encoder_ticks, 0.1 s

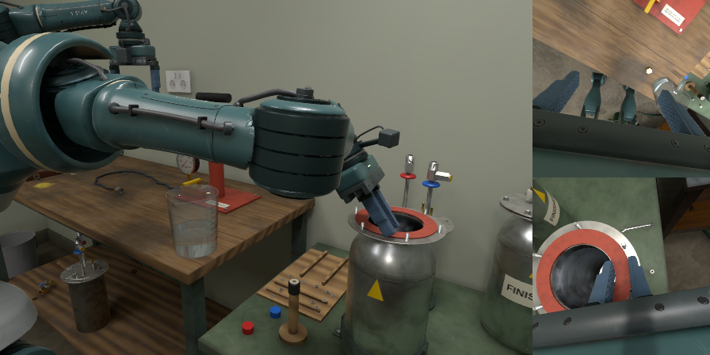R joints 108 104 -112 111 -129 98 107, 274 -632 977, -11 -57 -81, -98 19 0, 21. L joints 119 12 -97 72 -63 98 -120, 484 27 1175, 0 0 -100, 0 -100 0, 110. Torso joints 413. Base. Camera -317 -609 1231, 91 31 -29, 32 -95 0
3272,3232,775,3310,575,3167,3266,21,3396,2186,946,2869,1328,3162,685,110,413,0,0,2048

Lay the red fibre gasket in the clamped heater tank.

3272,3232,776,3310,576,3167,3266,32,3396,2186,946,2869,1328,3162,685,110,413,0,0,2048
